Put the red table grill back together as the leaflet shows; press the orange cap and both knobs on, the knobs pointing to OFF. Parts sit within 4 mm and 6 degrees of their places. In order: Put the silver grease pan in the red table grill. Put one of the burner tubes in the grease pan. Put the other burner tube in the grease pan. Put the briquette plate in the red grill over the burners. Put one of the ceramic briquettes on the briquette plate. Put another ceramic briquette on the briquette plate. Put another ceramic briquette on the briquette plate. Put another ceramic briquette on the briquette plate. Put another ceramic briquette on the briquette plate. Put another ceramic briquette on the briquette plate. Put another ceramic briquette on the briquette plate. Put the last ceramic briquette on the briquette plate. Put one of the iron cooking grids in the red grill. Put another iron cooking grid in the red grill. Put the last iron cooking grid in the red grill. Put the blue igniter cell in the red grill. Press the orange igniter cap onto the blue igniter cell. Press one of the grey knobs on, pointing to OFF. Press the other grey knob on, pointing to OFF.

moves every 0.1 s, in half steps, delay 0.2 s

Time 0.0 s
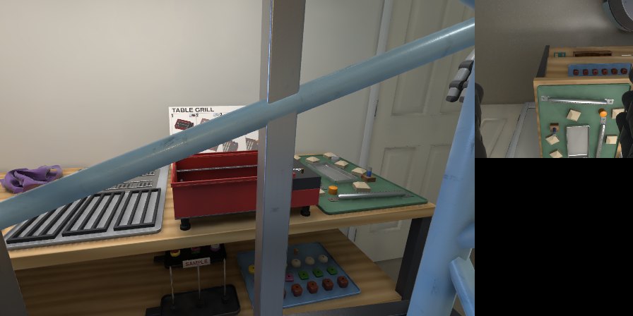C517 R642506388500600500401500487152t500408676i530590678m500590678r470590678e595350326

hold
B500500502
B501500508
B502500516
B503500524
R497500503 B504500531
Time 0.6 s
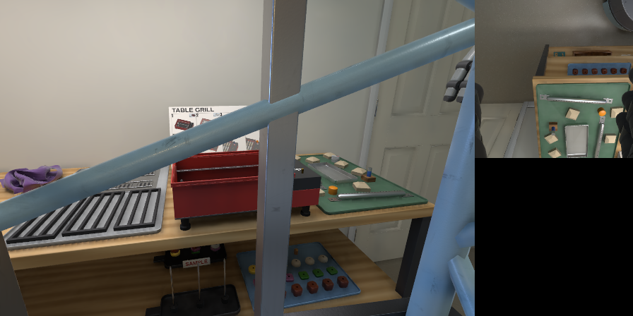C517 R640506390499600500401499486152t500408676i530590678m500590678r470590678e594350327

B505500539
B505500546
B506500553
R498498501 B507500558
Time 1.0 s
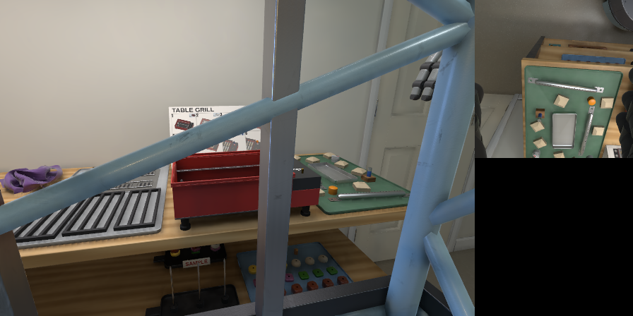C517 R626506410499600500403499475152t500408676i530590678m500590678r470590678e588350342

B508500564
R496500502 B508501568
B508501573
B509501575
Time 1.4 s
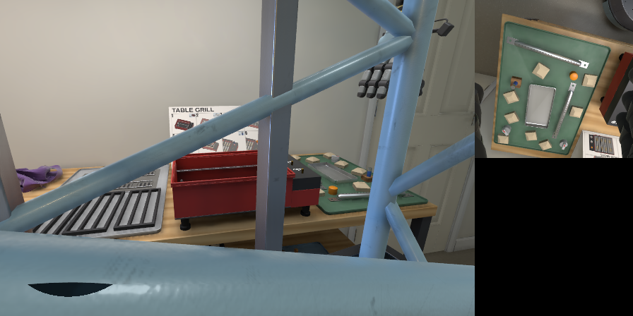C517 R604506433499600500408499460152t500408676i530590678m500590678r470590678e579350357

B509501578
B510501579
B510501581
B510501580
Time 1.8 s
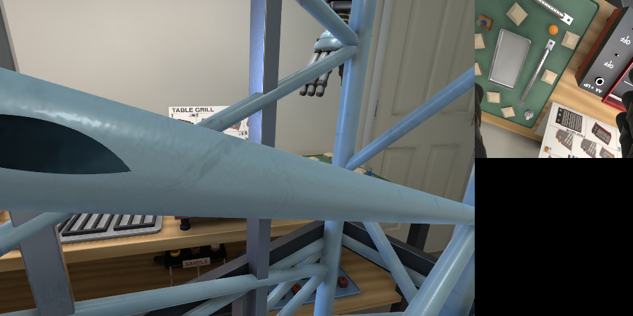C517 R562506461500600500422499438152t500408676i530590678m500590678r470590678e554350384

R498498501 B509501580
B509501578
B509501576
B509501572
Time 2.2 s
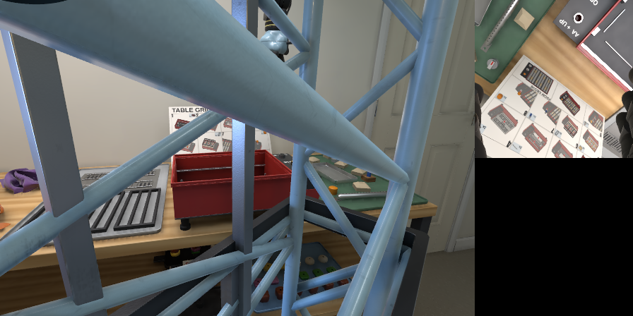C517 R518506478500600499438499421152t500408676i530590678m500590678r470590678e528350401

B508501569
R502500499 B507501564
B507501559
B507501553
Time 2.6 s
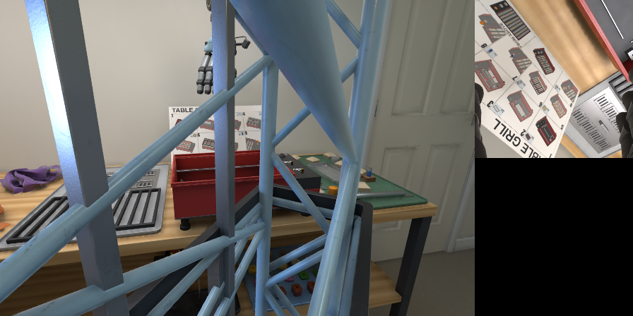C517 R477506483500600499456499410152t500408676i530590678m500590678r470590678e503350410

B506501547
R502500499 B504501540
B503500533
B503500525
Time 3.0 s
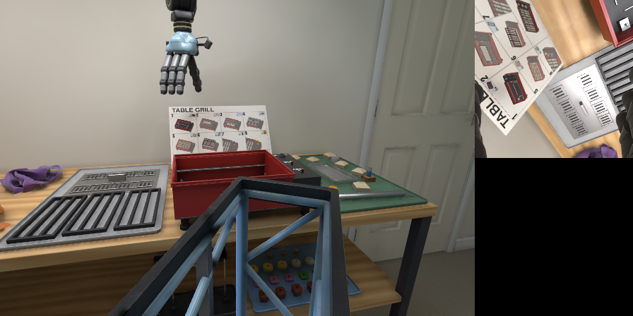C517 R449506482500600499469500405152t500408676i530590678m500590678r470590678e485350413

R502500499 B502500517
R502500499 B501500509
B500500504
B500500502
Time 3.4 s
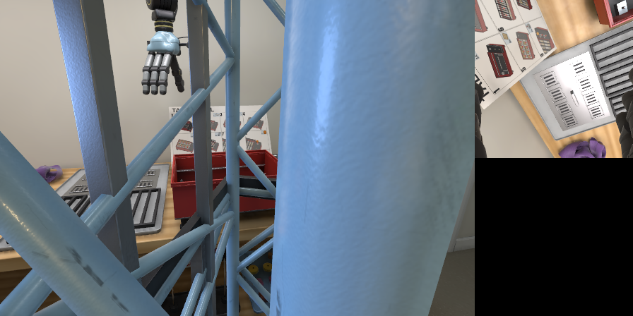C517 R439506480500600499474500403152t500408676i530590678m500590678r470590678e479350413

B500500503
B501500505
B501500506
R500498500 B501500507
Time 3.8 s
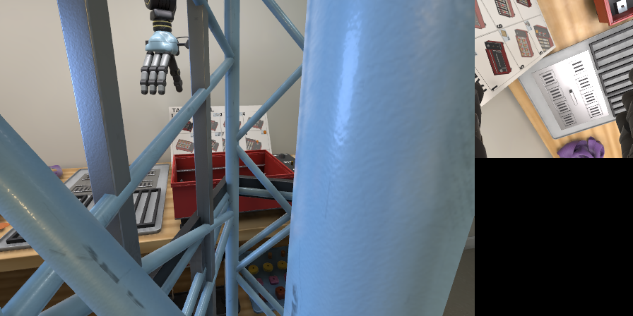C517 R438506480500600499475500403152t500408676i530590678m500590678r470590678e478350413

B501500509
B501500511
B501500512
B502500512
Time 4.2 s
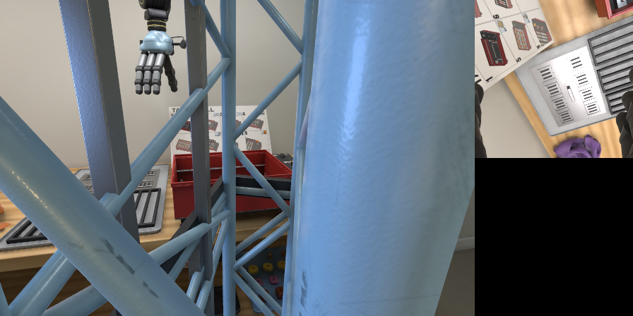C517 R432506479500600499478499403152t500408676i530590678m500590678r470590678e474350413

B502500513
B502500515
B501500516
B502500517
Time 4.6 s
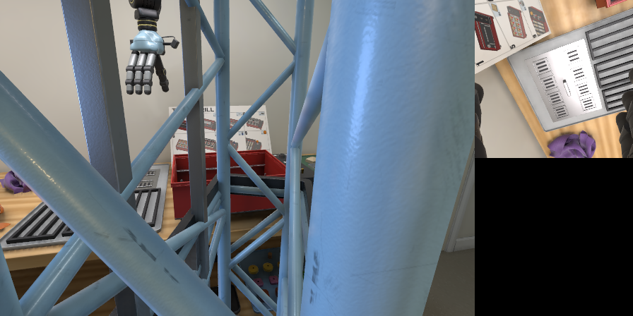C517 R424506477500600499482499402152t500408676i530590678m500590678r470590678e469350413

B502500517
B502500518
B502500518
B502500518
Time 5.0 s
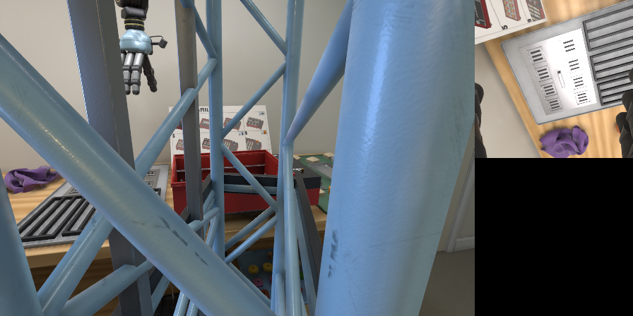C517 R414506475500600499487499401152t500408676i530590678m500590678r470590678e462350413

B502500518
B502500518
B502500518
B502500517
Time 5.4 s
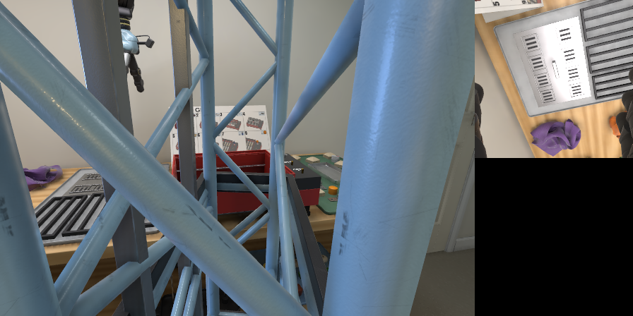C517 R404506471500600499492499400152t500408676i530590678m500590678r470590678e455350412

B502500517
B502500516
B502500516
B502500515
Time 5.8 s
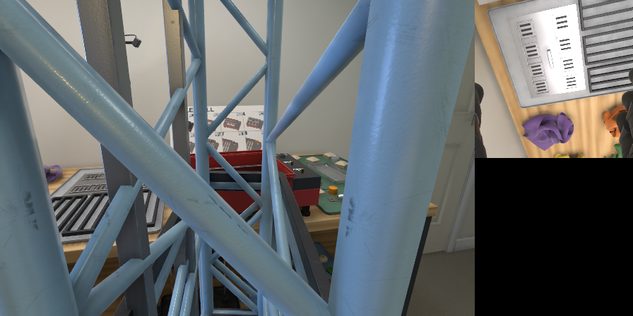C517 R396506468500600500496500400152t500408676i530590678m500590678r470590678e450350412

B502500514
B502500513
B501500512
B501500510
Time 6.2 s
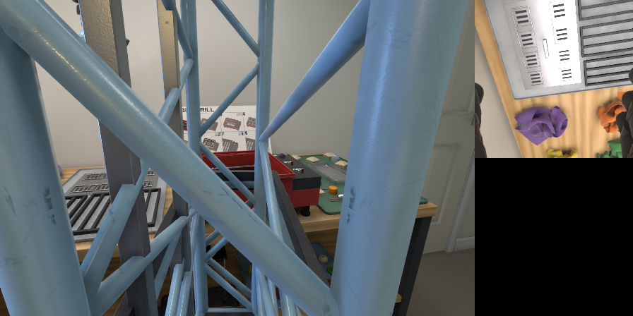C517 R387506464500600500501500400152t500408676i530590678m500590678r470590678e443350410

B501500508
B501500507
B501500506
B500500505
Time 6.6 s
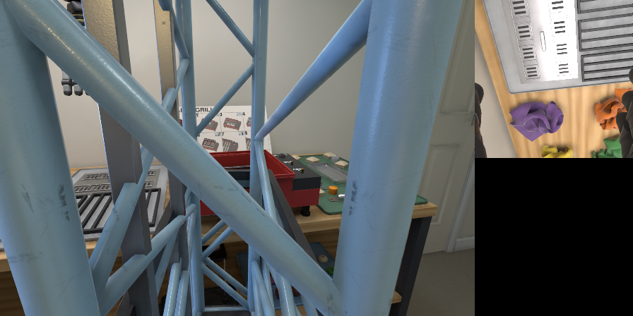C517 R383506462500600500504500400152t500408676i530590678m500590678r470590678e440350410

hold
hold
hold
hold
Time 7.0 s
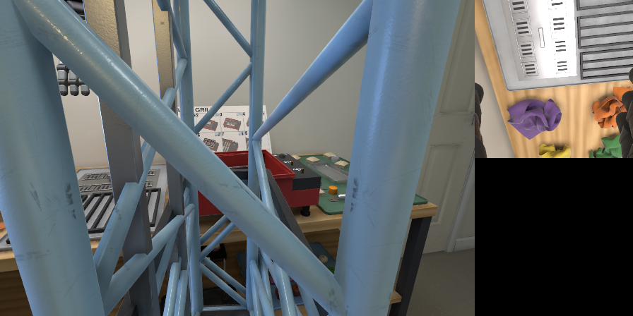C517 R381506461500600500505500400152t500408676i530590678m500590678r470590678e439350409

hold
hold
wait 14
B495500501
B486500504
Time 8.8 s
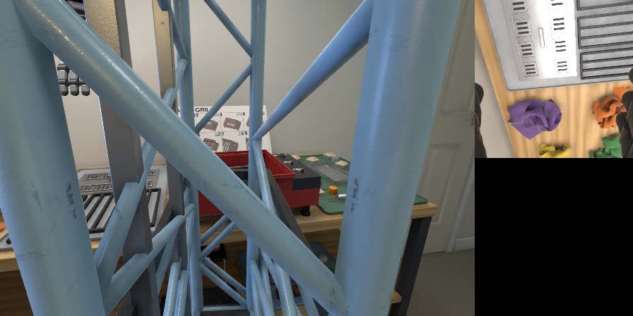C517 R381506461500600500505499400152t500408676i530590678m500590678r470590678e439350409

B476500508
B466500511
B456499514
B447499517
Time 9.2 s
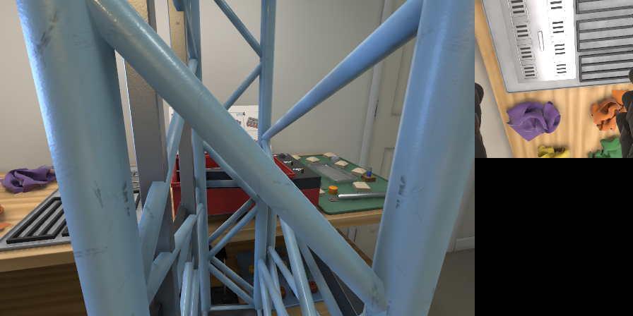C517 R385506461500600499505499400152t500408676i530590678m500590678r470590678e443350409

B441499518
B436499518
B433499520
R499500498 B431499521
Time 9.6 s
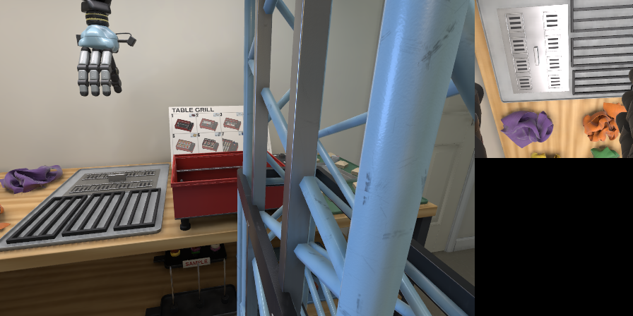C517 R399506458500600500510500401152t500408676i530590678m500590678r470590678e460350409

B431498521
B432499520
B436499517
B442499517
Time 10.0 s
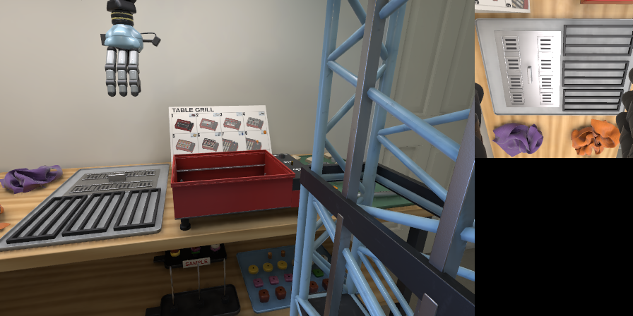C517 R421506454500600500517500401152t500408676i530590678m500590678r470590678e487350411

B449499516
R497500499 B457499512
B466499509
B476500506
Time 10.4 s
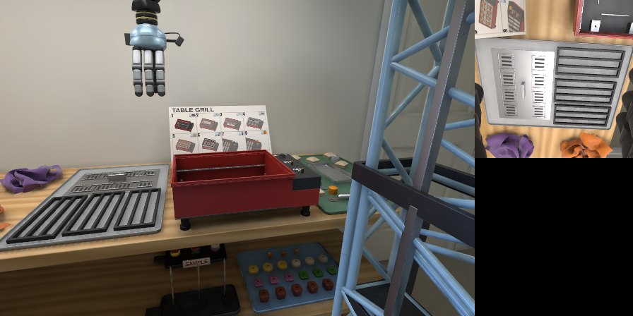C517 R437506454500600500522500402152t500408676i530590678m500590678r470590678e505350413

B487500502
B496500499
B500500492
B500500482
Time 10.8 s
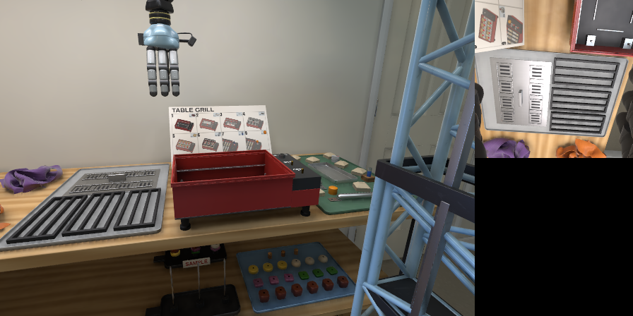C517 R444506454500600500523500403152t500408676i530590678m500590678r470590678e510350414

B499500471
R505498502 B499500462
R503500503 B499500454
B499500446
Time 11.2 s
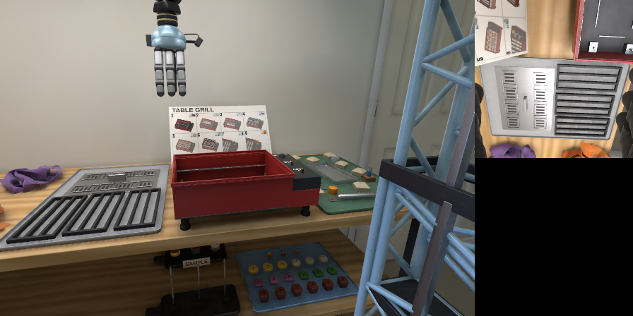C517 R453506461500600500517500401152t500408676i530590678m500590678r470590678e518350418

B498500439
B497500433
B497500428
R502498499 B497500425
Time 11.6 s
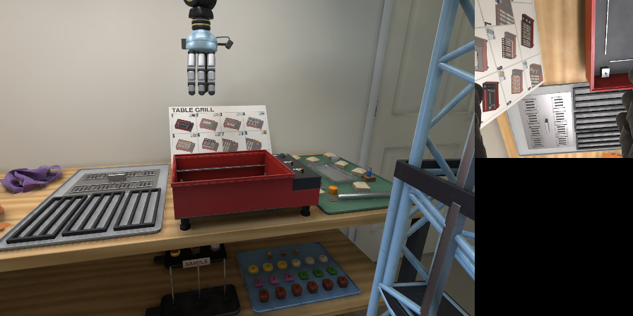C517 R479506478500600499501499400152t500408676i530590678m500590678r470590678e538350424

B498500423
B497500422
B497500422
B497500424
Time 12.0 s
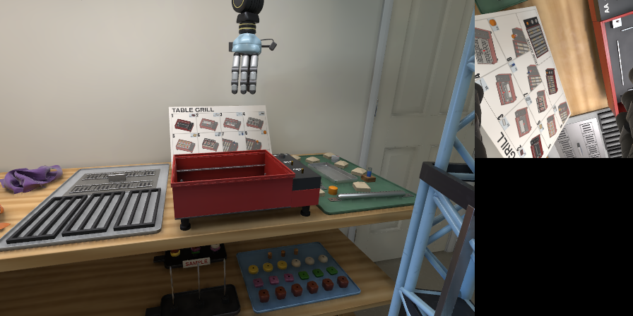C517 R519506492500600499479499402152t500408676i530590678m500590678r470590678e565350426

B498500427
B498500431
B498500437
B498500443
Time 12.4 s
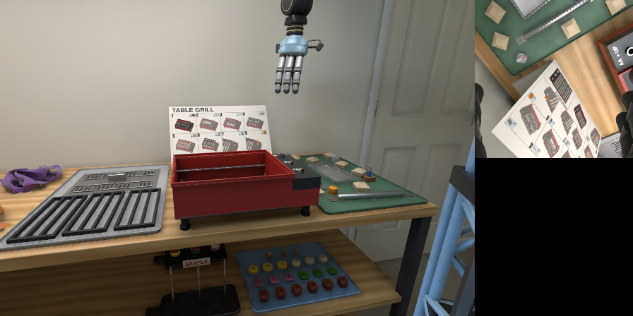C517 R560506497500600499458499409152t500408676i530590678m500590678r470590678e590350423

B498500451
R497500499 B498500459
B498500468
B499500477
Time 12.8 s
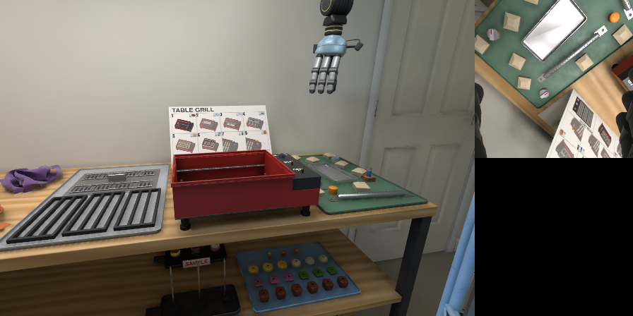C517 R591506495500600499444499417152t500408676i530590678m500590678r470590678e607350418

R498500501 B500500488
R494500501
R494500501
hold
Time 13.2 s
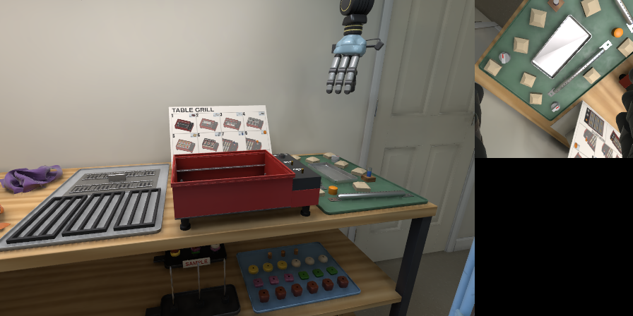C517 R601506493499600500439499421152t500408676i530590678m500590678r470590678e612350416

hold
hold
hold
hold
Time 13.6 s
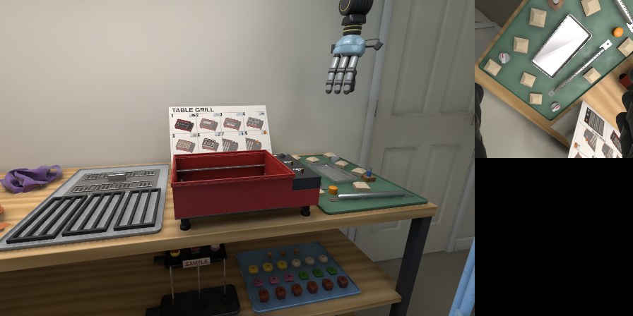C517 R600506493500600500439499421152t500408676i530590678m500590678r470590678e611350416

hold
hold
R500498500e500502496
Re499504494
Re499506492
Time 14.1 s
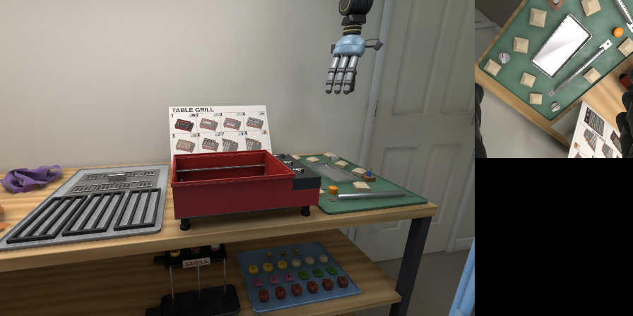C517 R600506493500600500439499421152t500408676i530590678m500590678r470590678e611350416

Re499506492
Re500508491
Re500508489
Re499510487
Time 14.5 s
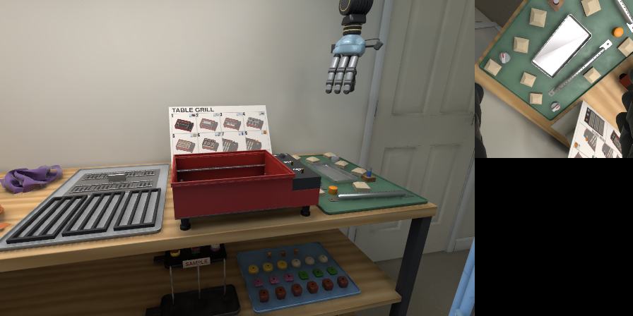C517 R600506493500600500439500421152t500408676i530590678m500590678r470590678e611352414

Re499512487
Re498514486
R500498500e497514484
Re499516483
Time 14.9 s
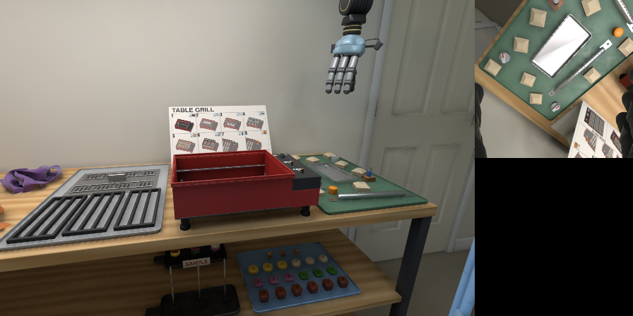C517 R600506493500600500439500421152t500408676i530590678m500590678r470590678e611354412

R499498498e499516483
Re497518484
Re497518482
Re497520482
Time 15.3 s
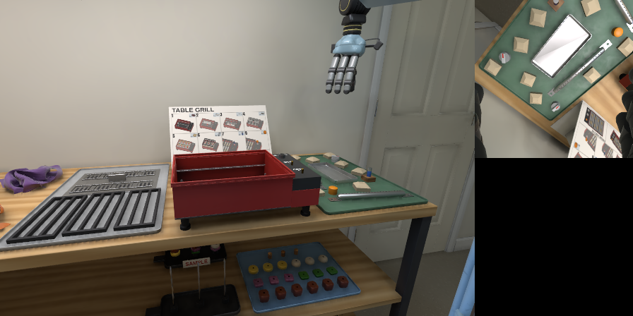C517 R600506493500600500439500421152t500408676i530590678m500590678r470590678e610357409

Re497520482
Re497520482
Re497522482
Re497522482
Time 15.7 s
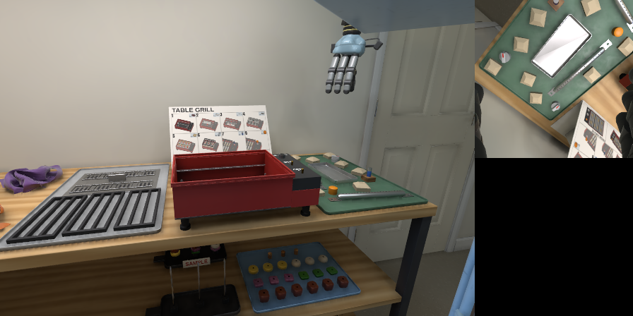C517 R600506493500600500439500421152t500408676i530590678m500590678r470590678e609362404

Re495522483
Re495522483
Re495524483
Re495524483
